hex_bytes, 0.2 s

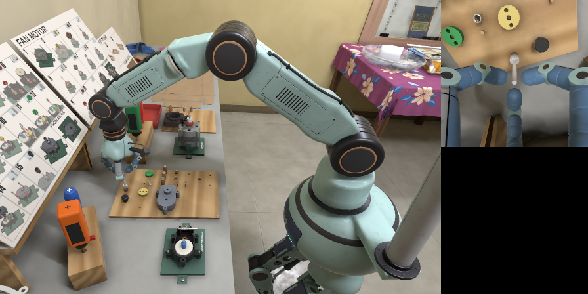R -260 601 629, 1 100 0, -73 1 -68, 20, tips 0 -18 133, 15 9 132, -15 9 132. Base. Camera 671, 5 60 80, 100 -8 0

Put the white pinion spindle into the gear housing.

7FE801872800800800DC3800800800800800800800800800800800800
